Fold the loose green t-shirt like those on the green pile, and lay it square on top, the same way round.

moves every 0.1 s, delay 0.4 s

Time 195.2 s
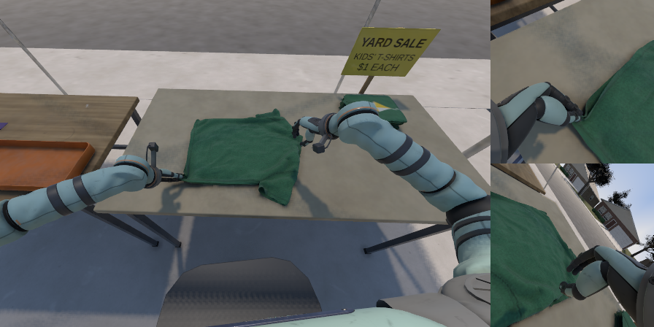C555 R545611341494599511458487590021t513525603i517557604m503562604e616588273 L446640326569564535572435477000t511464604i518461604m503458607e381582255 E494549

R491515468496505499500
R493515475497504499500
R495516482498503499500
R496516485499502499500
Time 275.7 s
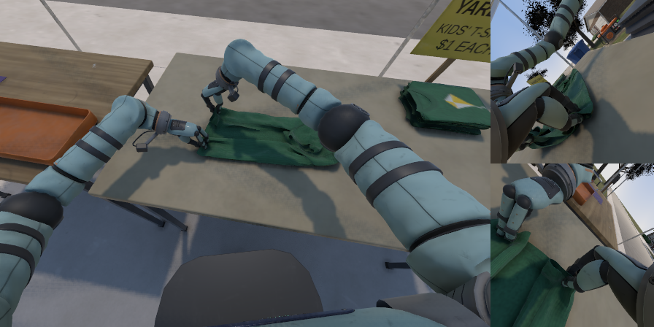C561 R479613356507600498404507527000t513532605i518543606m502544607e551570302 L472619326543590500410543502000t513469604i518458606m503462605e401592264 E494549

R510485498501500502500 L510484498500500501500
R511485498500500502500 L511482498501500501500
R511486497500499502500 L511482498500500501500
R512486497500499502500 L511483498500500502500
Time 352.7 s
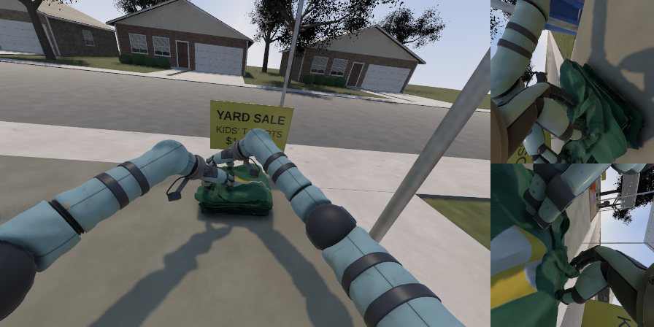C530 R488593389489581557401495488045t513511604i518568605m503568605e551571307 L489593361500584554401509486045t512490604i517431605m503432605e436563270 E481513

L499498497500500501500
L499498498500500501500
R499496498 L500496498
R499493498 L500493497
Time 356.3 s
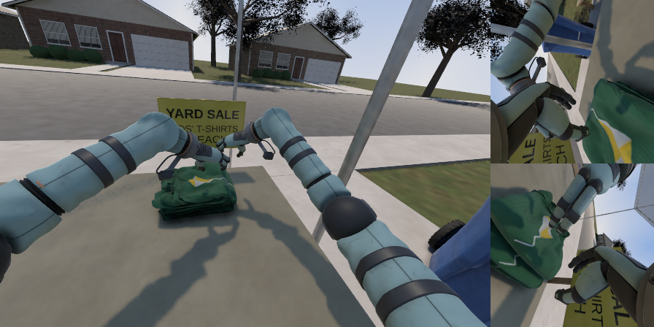C530 R496576387487585552401488494045t513511604i518568605m503568605e559566308 L485577362499582557402510483045t513489604i517431605m503432605e433556270 E481513

hold
hold
hold
R500499497t500499500i500501500m500501500 L498498498499498499500t500505500i500496500m500495500
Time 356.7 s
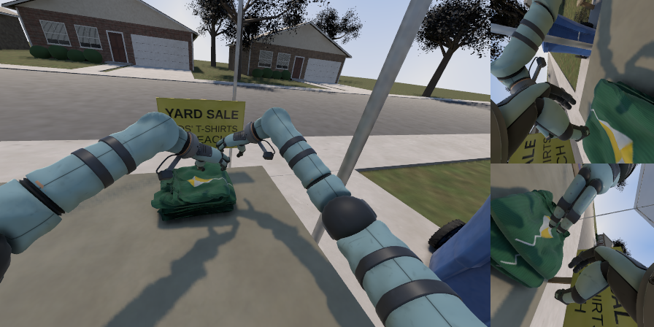C530 R496576387487585552401488494045t513511604i518568605m503568605e558566308 L485577362498582557402510483045t513489604i517431605m503432605e433556270 E481513

R500500496500499501500 L497498498498495497500t500511500i500490500m500490500
R499500496500499502500 L496497498498494496500t500516500i500485500m500485500
R499500496500499502500 L495497499497493496500t500517499i501483499m500483500
R499501495500499502500 L495497499496492496500
R499501495500499503500 L496497499496492495500
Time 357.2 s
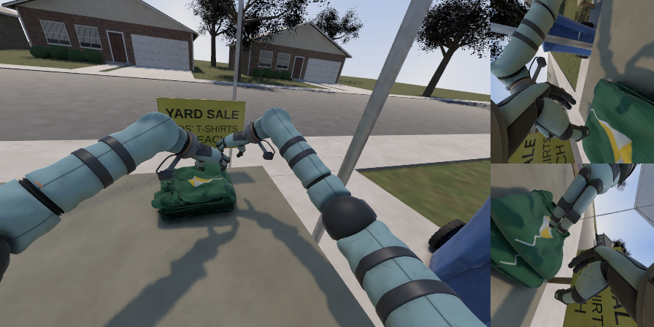C530 R496576386487585552401488494045t513511604i518568605m503568605e559566308 L485577362498582557402511482046t513490604i517431606m503431605e433556270 E481513

R500501495500499503500 L495497499496491495500
R499502495500499503500 L494497499496490495500
R499503495500499503500 L493497499496489494500
R499502495500498503500 L493497500495489494500
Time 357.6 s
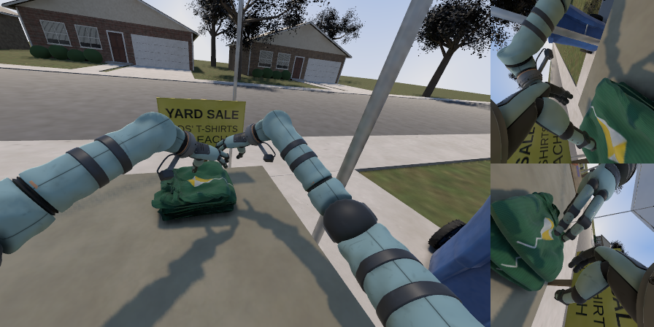C530 R496577385483584551401485492046t513510604i518569605m503569605e560568308 L483577363498585552406515471081t512509604i518412605m503413606e431555269 E481513

R499502495500498503500 L493497500495488493500
R499503495500498504500 L493498500495487493500
R499503495500498504500 L493498500494487493500
R499503494500498504500 L493497500494487492500
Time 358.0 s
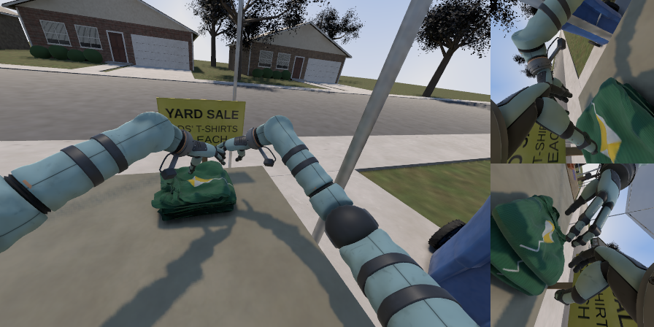C530 R495579384479583551402481491046t513510604i518569605m503569605e562572307 L480577363497589546413521456081t512510603i518411604m503411606e429554269 E481513

R499503494500498504500 L493497500494486492500
R499504495499499504500 L493498500494486492500
R499504495499498504500 L493499500494486492500
R499504495500498504500 L493500501493485492500
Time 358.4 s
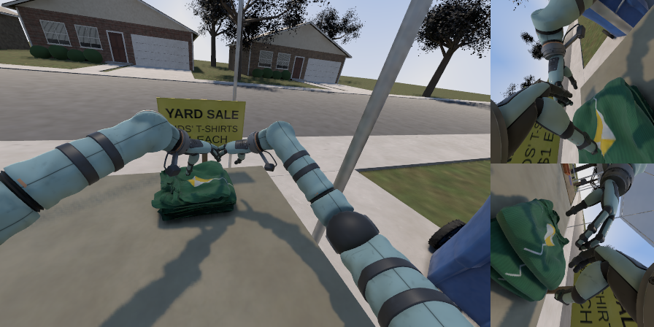C530 R495581383473582550404475488046t513510604i518569605m503569605e563575307 L477576364499593538426525438081t512510603i518411604m503411606e429552268 E481513

R499504495500498504500 L493500501494486492500
R500504496500498503500 L493500501494486492500e506496501
R499505496500499503500 L494500501494487493500
R499504496 L495500501495488494500
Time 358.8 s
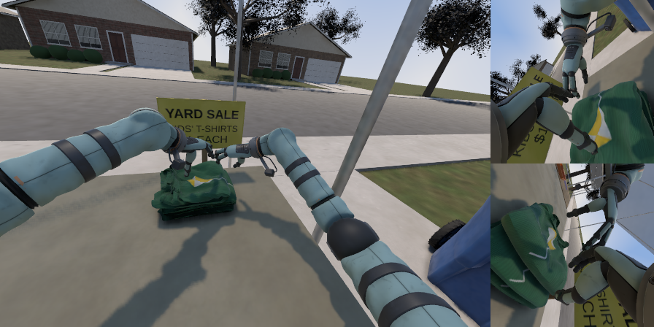C530 R494583381466581548406469486046t513510604i518569605m503569605e564579306 L475576364504596529444526421081t512510603i518411604m503411606e428551268 E481513

R499504496500499502500 L495502500495489494500
R499504496500499502500 L495502501495489494500
R499505496500499502500 L496502501496489494500
R499504497 L496502501496489494500
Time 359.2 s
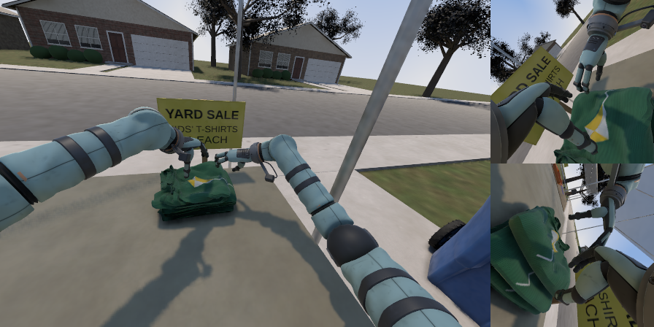C530 R494586380461579547408464483046t513510604i518569605m503569605e565583305 L472577366510597521466523409081t512510603i518411604m503411606e430549268 E481513

R499504497500499501500 L496503501495490494500
R499504497500499502500 L497503501496490494500
R499503497 L497503500496490495500
R499503497500499501500 L497503500496491495500
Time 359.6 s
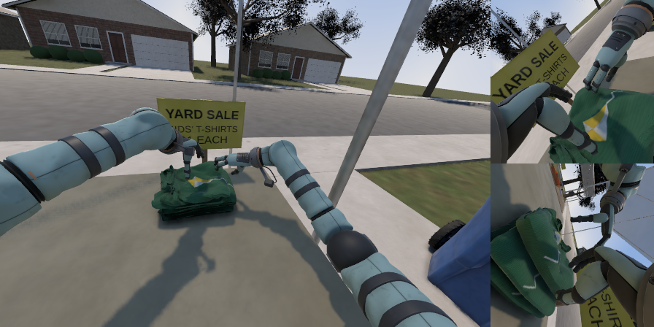C530 R493589379458578547410461482046t513510604i518569605m503569605e566585304 L470579367517597516484518403081t512510603i518411604m503411606e432549269 E481513

R500503497500499502500 L497502500497492495500
R500503497 L497502500497492496500
R499503497500500501500 L498502499497493496500
R499502498500499501500 L498502498497493496500
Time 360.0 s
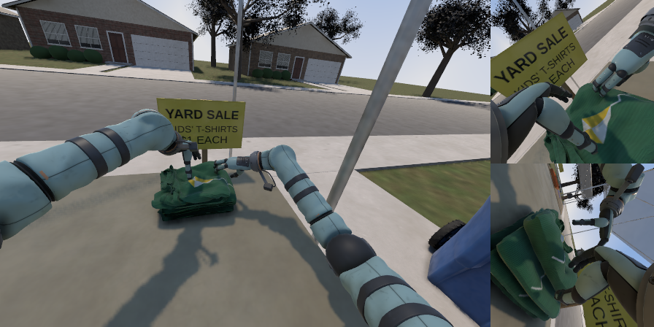C530 R493591378455577546411459481046t513510604i518569605m503569605e565587303 L469581369523597512501512401081t512510603i518411604m503411606e435549270 E481513

R499501498 L498502498497494497500
R499501498500500501500 L498501499498494497500
R500501498500500501500 L499501498498495497500
R500500498 L499501497498496498500
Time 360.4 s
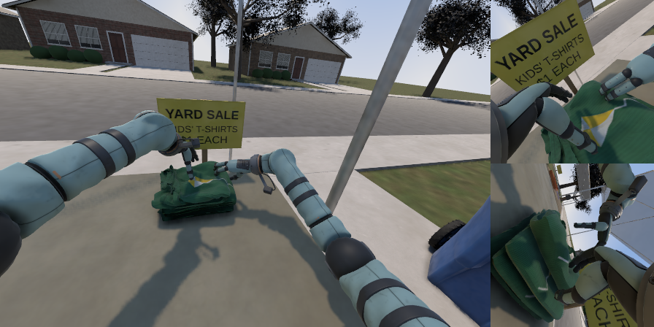C530 R493594378453576546412457481046t513510604i518569605m503569605e565589302 L468583370529595510514506401081t512510603i518411604m503411606e438550270 E481513

R500500498
hold
hold
hold
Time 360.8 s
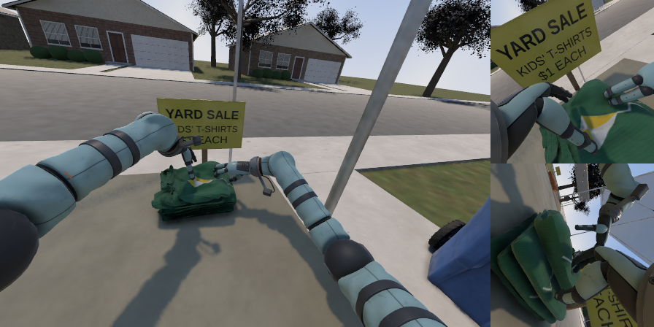C530 R493595378452575545413456480046t513510604i518569605m503569605e565590302 L468584371533594509522501403081t512510603i518411604m503411606e443550271 E481513

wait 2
R499497499 L499498495
hold
R499498498 L499499495
hold
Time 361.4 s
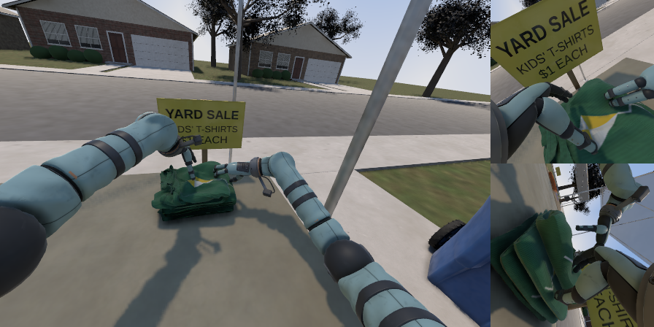C530 R493595378452575545413456480046t513510604i518569605m503569605e565590302 L468584371533594508524500403081t512510603i518411604m503411606e444550271 E481513

hold
R499499498t500503500i500497500m500498500
R498499497t500505500i500495500m500495500
R498499497t500505500i500495500
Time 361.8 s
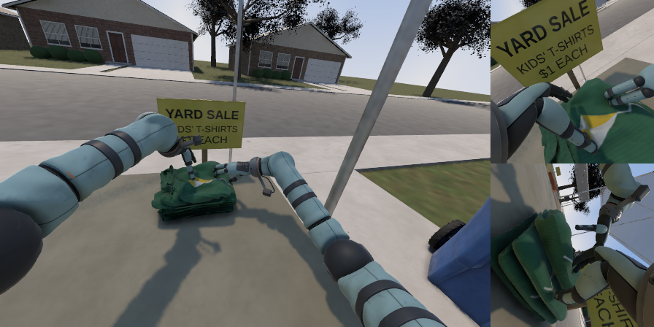C530 R492595378452575545413456480046t513510604i518569605m503569605e565590302 L468584371533594508524500403081t512510603i518411604m503411606e443550271 E481513

R498499498t500505500i500495500m500495500
R497500498t500504500i500495500m500495500
R497500497t500504500i500495500m500495500
R498499497t500504500i500495500m500495500
R498499497t500504500i500495500m500495500
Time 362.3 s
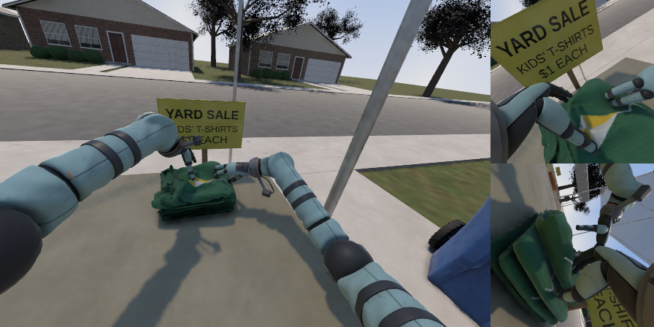C530 R492596378452575545413456480039t513513604i518565605m503565605e565591302 L468584371533594508524500403081t512510603i518411604m503411606e443550271 E481513

R497499497t500504500i500495500m500495500
R497499497t500504500i500495500m500495500
R498499498t500504500i500495500m500495500
R498500498t500505500i500495500m500495500
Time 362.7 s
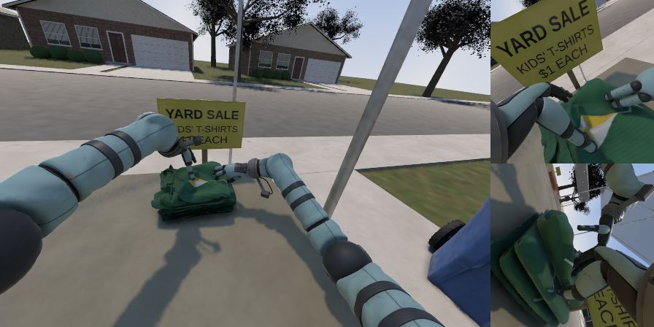C530 R491596377452575545413456480029t513518604i518559605m503560605e564591302 L468584371533594508524500403081t512510603i518411604m503411606e443550271 E481513

R498500497i500495500m500495500
R498499497t500505500i500494500m500495500
R498499497t500505500i500494500m500495500
R498499497t500505500i500494500m500495500
